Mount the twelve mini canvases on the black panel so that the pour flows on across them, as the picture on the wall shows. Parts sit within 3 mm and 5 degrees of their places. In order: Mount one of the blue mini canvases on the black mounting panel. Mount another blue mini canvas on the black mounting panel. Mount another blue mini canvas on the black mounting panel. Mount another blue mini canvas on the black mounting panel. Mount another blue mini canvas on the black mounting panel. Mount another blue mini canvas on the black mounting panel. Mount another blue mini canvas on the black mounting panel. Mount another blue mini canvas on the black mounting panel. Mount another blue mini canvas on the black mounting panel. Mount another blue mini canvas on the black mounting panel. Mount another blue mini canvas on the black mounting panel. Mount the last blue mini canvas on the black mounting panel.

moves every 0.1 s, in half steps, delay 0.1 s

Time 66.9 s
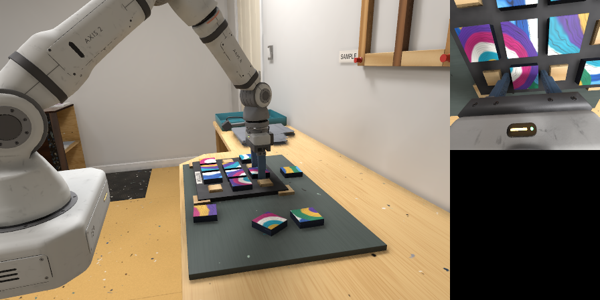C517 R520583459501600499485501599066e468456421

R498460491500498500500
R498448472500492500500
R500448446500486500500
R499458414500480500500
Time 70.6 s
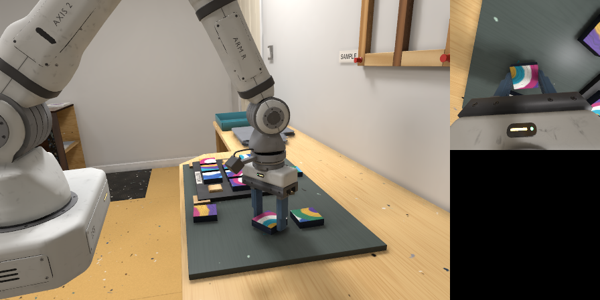C517 R518584391500600499434500575053e472445384

R501456517500528500500
R502460534500550500500
R503466553502568501500
R505474566502580501500
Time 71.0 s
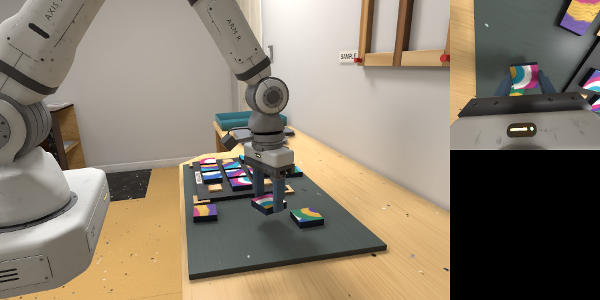C517 R518575396500600499457501590053e466440385

R507482573502584501500
R507490575500584500500
R506494577500584500500
R506496577502584501500
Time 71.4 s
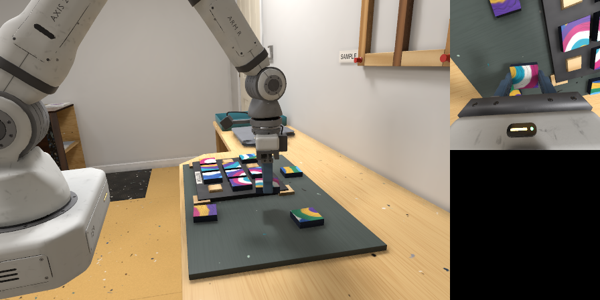C517 R520572414500600499524501597053e464440395

R505500575502584501500
R505506575502586501500
R506508577501586498500
R507512569501582498500
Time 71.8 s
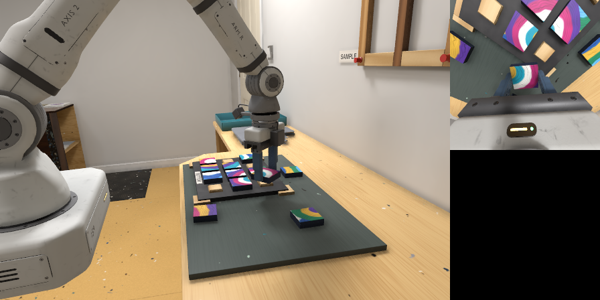C517 R521572428500600500571501570053e465443401

R506514558500578500500
R504516543502568501500
R502514530502550501500
R499510516500530500500
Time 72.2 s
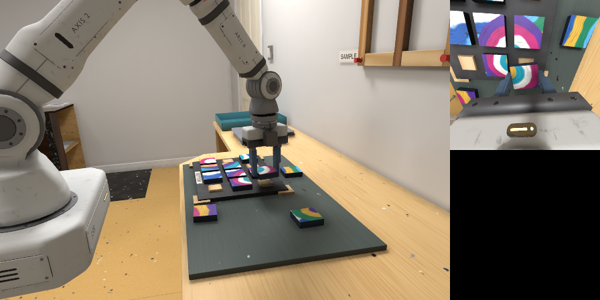C517 R523576440500600500597500524053e467448408

R500504506500514500500
hold
hold
hold
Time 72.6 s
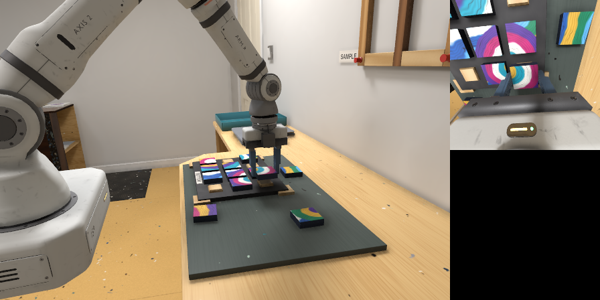C517 R523577441500600500599500515053e468449410

R499512502
R499522502
R500526500
R500520500
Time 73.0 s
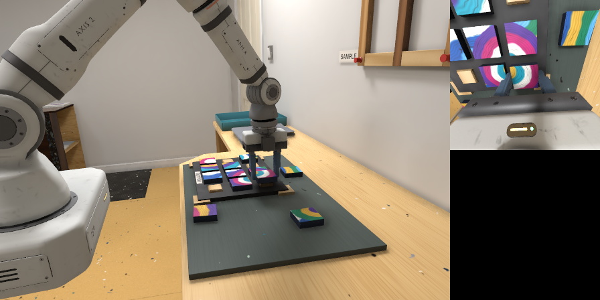C517 R523580441500600500599500515053e469450410

R500516500
R500512500
R500508500
hold
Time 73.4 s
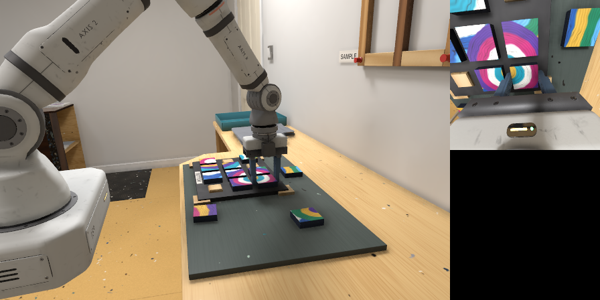C517 R523583441500600500599501515053e470453411

hold
R500500500
hold
hold
hold
R500500500500500500510
R500500500500500500507
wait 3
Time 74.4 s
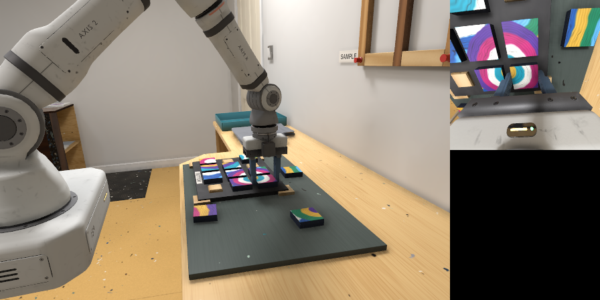C517 R523583441499600500599501515053e470453411

hold
R500492500
R500476500
R503460490
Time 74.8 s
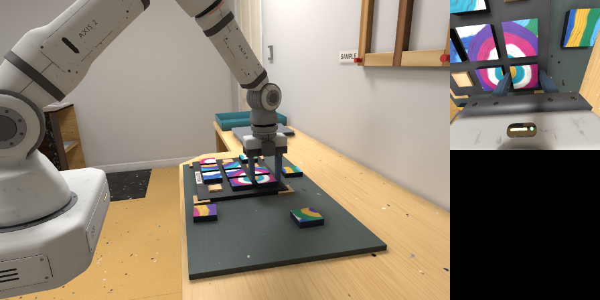C517 R523581441500600500599500515060e470451411

R510450466
R524452434501498498500
R535466404
R541484385500498500500
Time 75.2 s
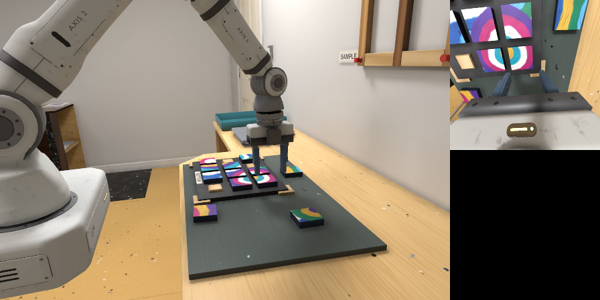C517 R527572429500600500599500516060e468445402

R546498376
R544508380498498499500
R539516397498496499500
R530520419
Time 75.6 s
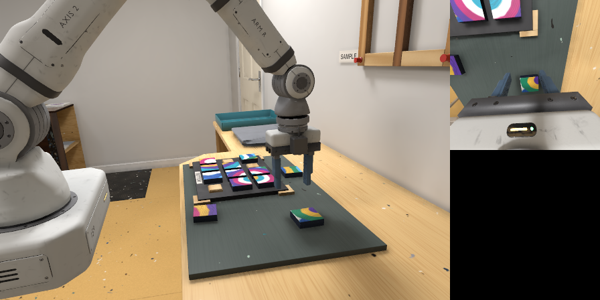C517 R535572406500600500599500517060e471445392

R521522444
R512518466
R507510485
R501502496
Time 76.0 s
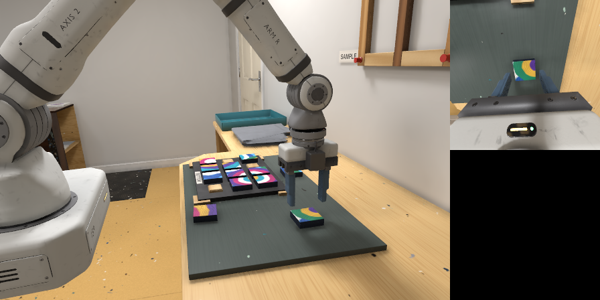C517 R539576395500600500598500518060e476449386

hold
hold
hold
R498516501
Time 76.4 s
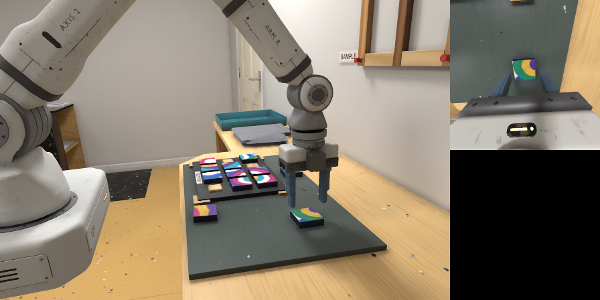C517 R539576395500600500598500518060e476449385

R498532501
R500538500
R500532500
R498524499
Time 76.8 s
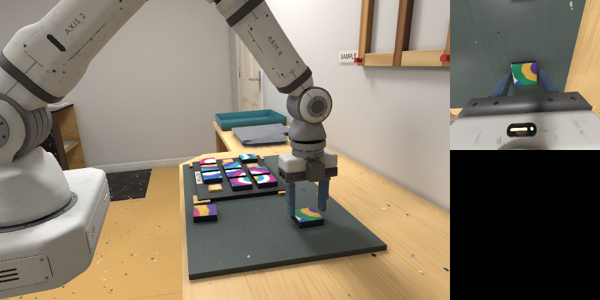C517 R539583395500600500598500518060e479452386

R500516500
R500508500
hold
hold
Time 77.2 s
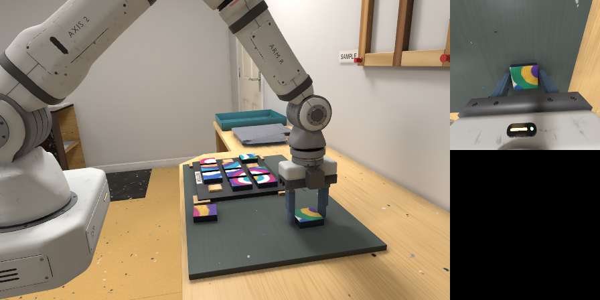C517 R539586395500600500598500518060e481454386

hold
R500500500500500500485
hold
hold
hold
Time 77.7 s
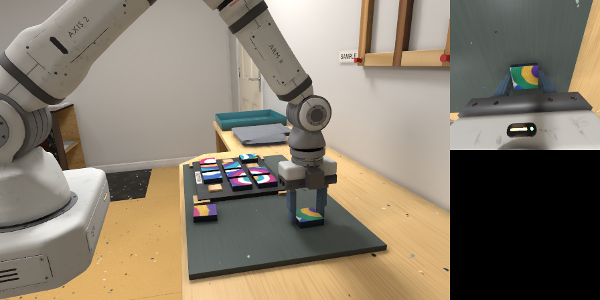C517 R539586395500600500598500518054e481454386

hold
hold
R500488500
R500470500
R495454511
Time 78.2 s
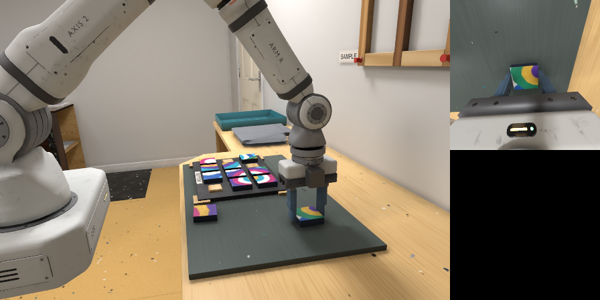C517 R539583395500600500598500518053e480452386

R489444530
R482446561
R475456591
R471470610499502502500
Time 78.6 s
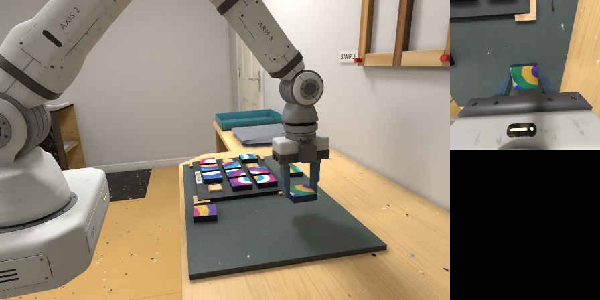C517 R536573405501600499598500518053e474447389

R469480618
R467488617
R466492619
R466498619502502501500
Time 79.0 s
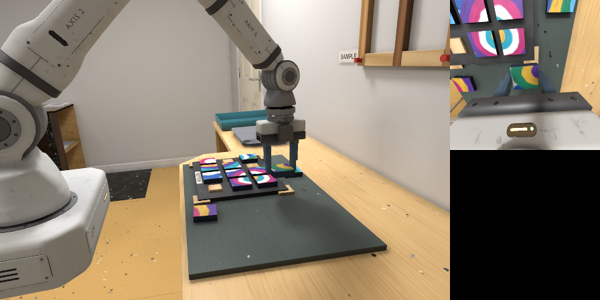C517 R529569433500600499599500517053e468446404

R466504619
R467508617
R467512617
R469518610
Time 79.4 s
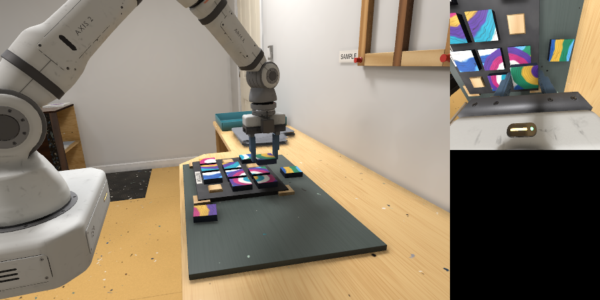C517 R522571459500600499599500516053e465451417

R474522593502502501500
R479522569
R486522548
R493516529
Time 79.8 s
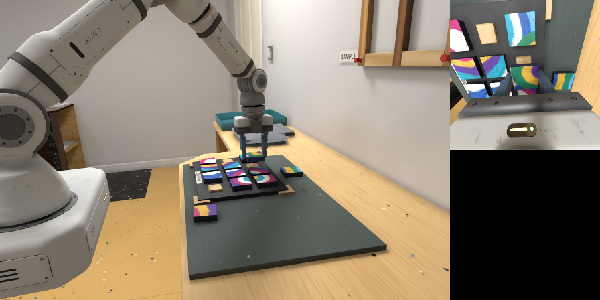C517 R518575474499600499599501515053e464456425

hold
hold
hold
R500500500
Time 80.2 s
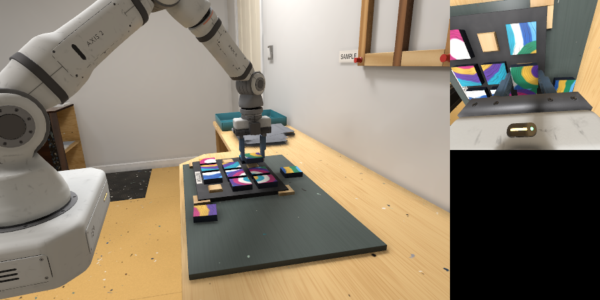C517 R518577476499600500599501515053e464458428

R500502500
R500512500
R499522502500502500500
R499524502
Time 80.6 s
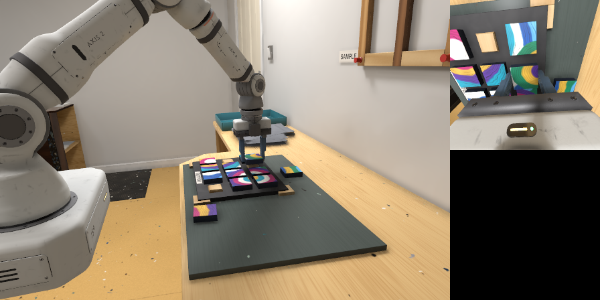C517 R518578476499600500599501515053e465459428

R500520500
R498516499
R500514500
R500508500
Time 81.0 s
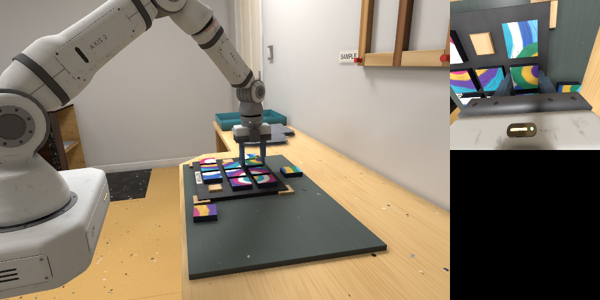C517 R517583476499600500599501514053e466462429

hold
R501504498500500500500
hold
R500500500
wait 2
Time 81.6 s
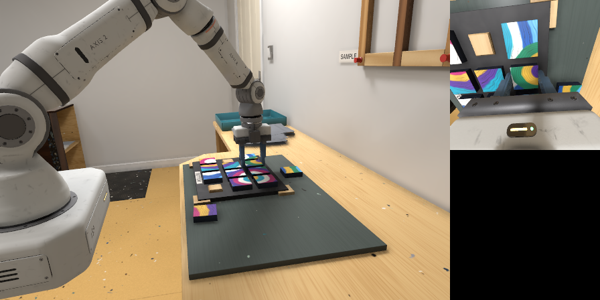C517 R518583476500600500599500514053e466462429

hold
R500500500500500500510
R500500500500500500507
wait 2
R500498500
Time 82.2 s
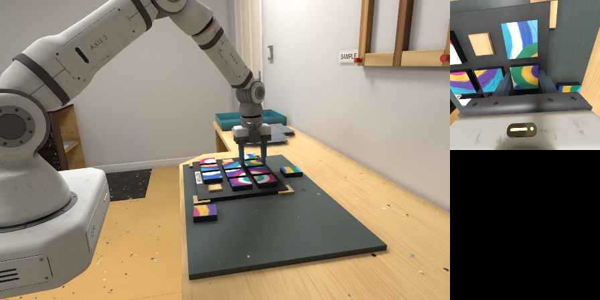C517 R518583476500600500599500514060e466462429

R498484499
R501468498
R517460491
R543460482500502500500
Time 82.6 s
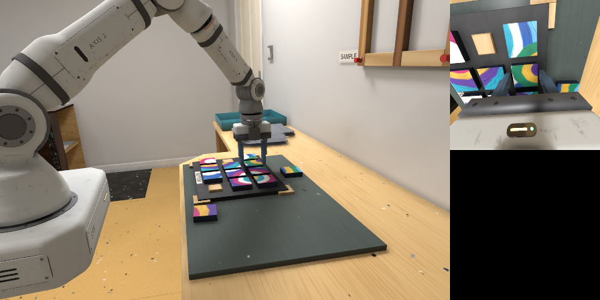C517 R518580476500600500599500514060e465460429

R572472469500504500500
R591488462500504500500
R591502462500504500500
R579508467498504499500
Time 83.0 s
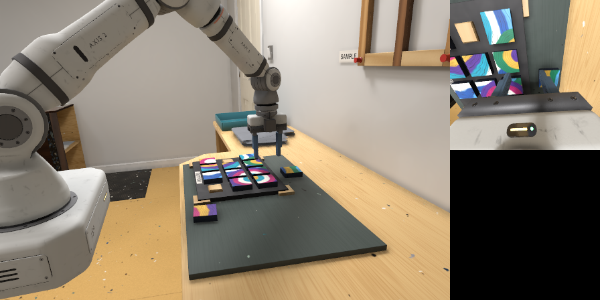C517 R531574470500600500599500512060e470461424

R557512475498504499500
R539516482
R521512492
hold
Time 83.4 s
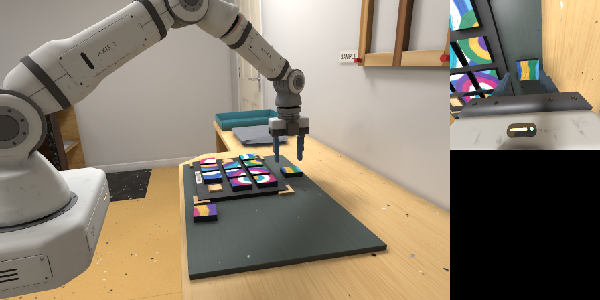C517 R544577465499600499600501509060e478469422

hold
hold
hold
R500514500
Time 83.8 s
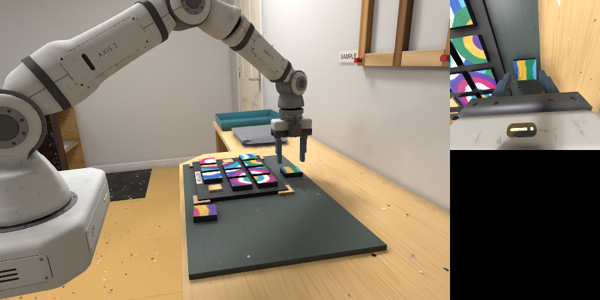C517 R545577464500600499600500509060e478470421

R502530501500502500500
R502536501
R502532501
R498524499
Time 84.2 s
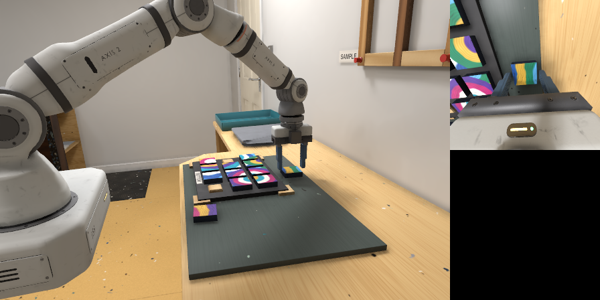C517 R546584464500600499600500509060e480473423

R500516500
hold
hold
hold
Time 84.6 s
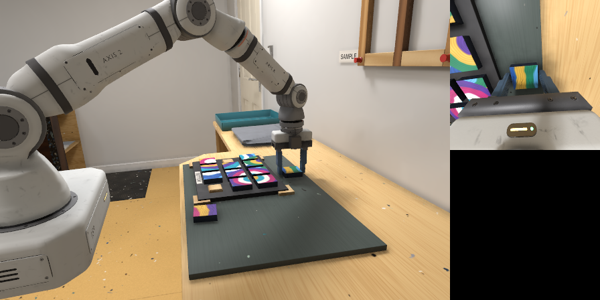C517 R546586464500600499600500509060e481475423

R498500499501500498485
hold
hold
hold
R500488500
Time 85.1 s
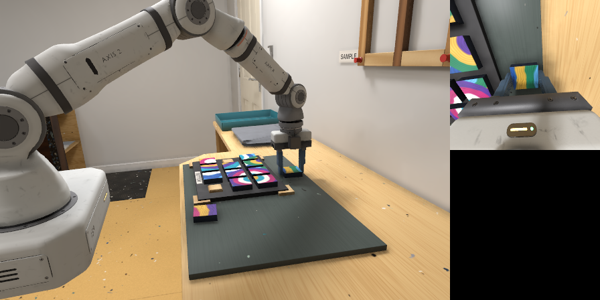C517 R546586464501600499600500509053e481474423

R500470500
R491454495500490500500
R475444486500474500500
R449446474499456502500
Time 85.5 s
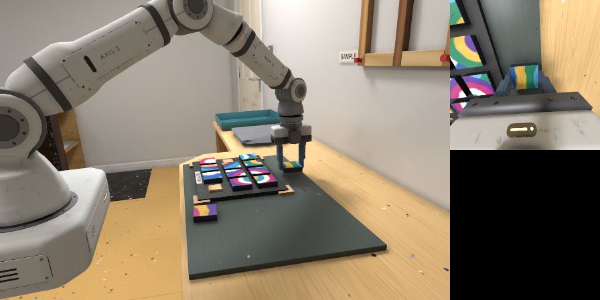C517 R545581464501600499599499511053e479471422

R424456462499440502500
R407470453500428500500
R400482449500426500500
R398492449499426502500
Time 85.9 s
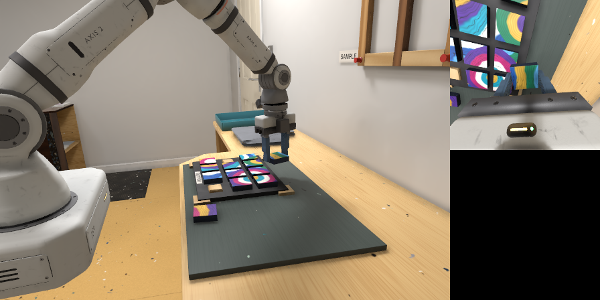C517 R528571456501600500582499557053e466450415

R398498449498426501500
R398504449498424501500
R398512449499424502500
R406518453499428502500
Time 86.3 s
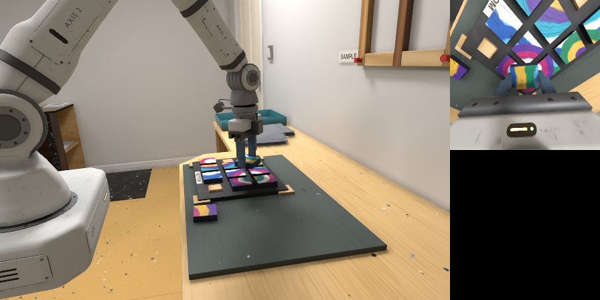C517 R509570446501600500546500589053e457442411

R420520461500432500500
R440522471498440499500
R460522480498456501500
R479516487499474502500
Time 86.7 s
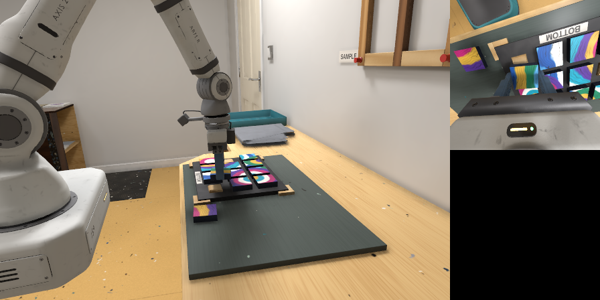C517 R490575437501600499493501600053e451437408

R491508495
R496502499500498500500
R500500500
hold
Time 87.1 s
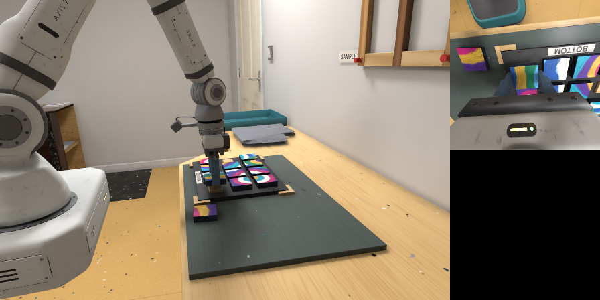C517 R488577436500600499486501599053e451437409

R501504498
R498514499
R498520499
R498520499
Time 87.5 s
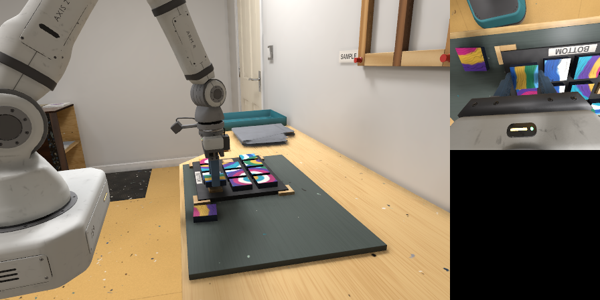C517 R488579436500600499486501599053e453438410

R498518499
R500516500
R500510500
hold
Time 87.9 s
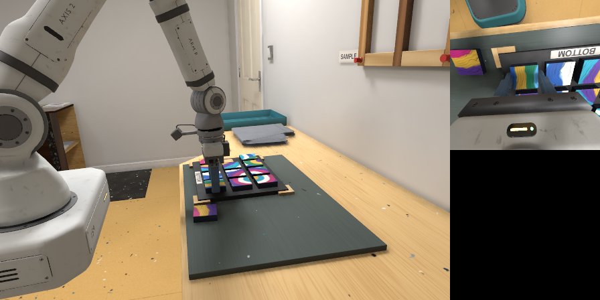C517 R488582436500600499486501599053e454440411

hold
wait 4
R500500500500500500510
R500500500500500500507
hold
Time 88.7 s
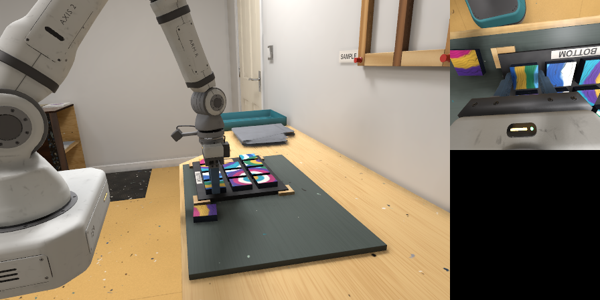C517 R488583436500600500486500599054e455440411

hold
R500492500
R500474500
R497462489
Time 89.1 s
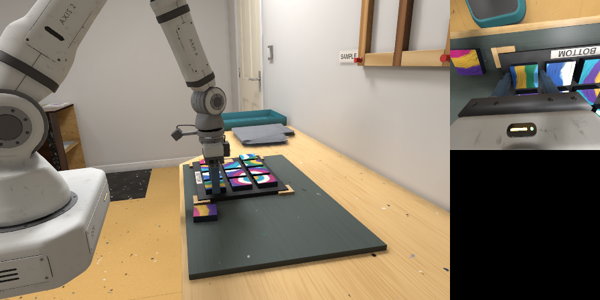C517 R488581436500600500486500599060e454440411

R494460465500502500500
R491466439500504500500
R487480412500506500500
R486496402500508500500
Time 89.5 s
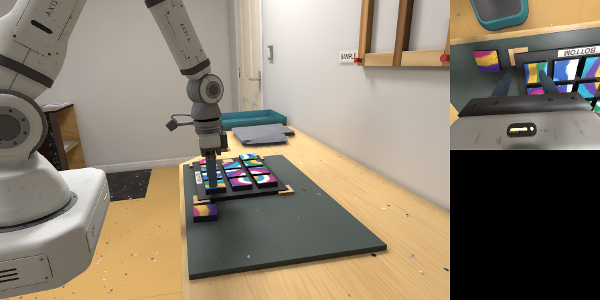C517 R486574424500600500488500599060e448432401

R486508408500508500500
R489514426498506499500
R493514448498504499500
R497512468
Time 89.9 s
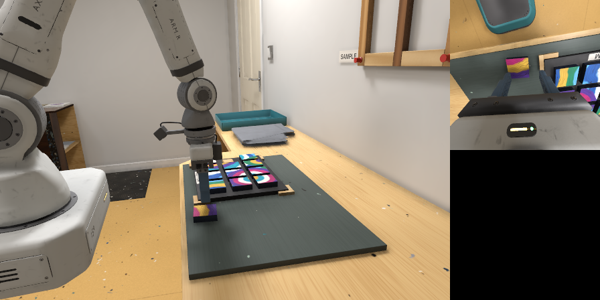C517 R483575409500600500493500600060e449431394

R498508485
hold
hold
R498514499
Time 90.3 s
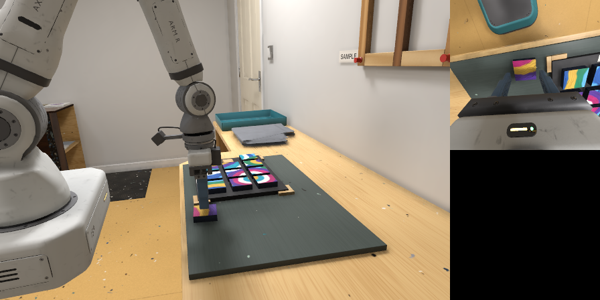C517 R483577406500600500493500600060e450431393

R498528499500502500500
R500534500
R500532500
R500524500
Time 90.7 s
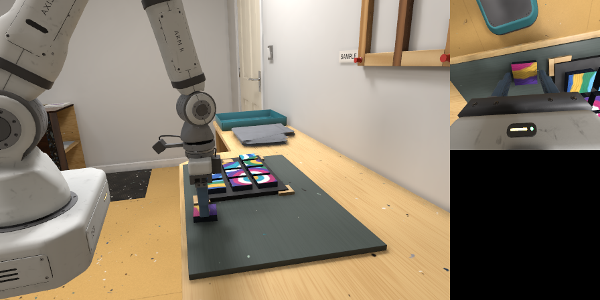C517 R483583406500600500494500600060e456435395

R500516500
R500508500
hold
hold
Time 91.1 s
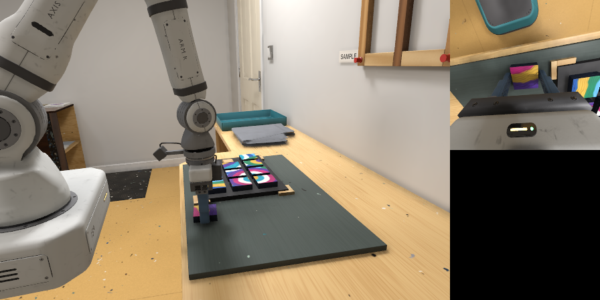C517 R483586406500600500494500600060e459437396

hold
R500500500500500500485
hold
hold
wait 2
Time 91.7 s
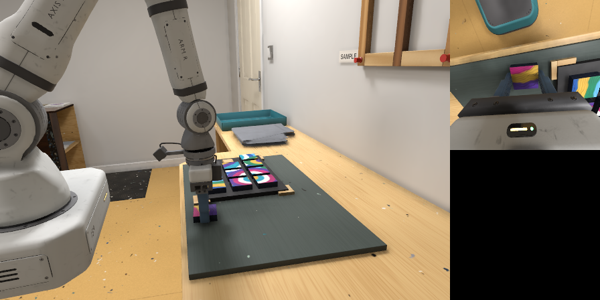C517 R483586406500600500494500600054e459437396

hold
R500488500
R500470500
R500454513
R504444535500498500500
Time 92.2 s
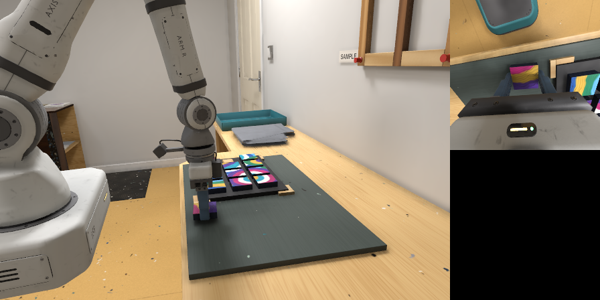C517 R483583406500600500494500600053e456435395

R510446566
R516456594500496500500
R519470616
R519480625502496501500
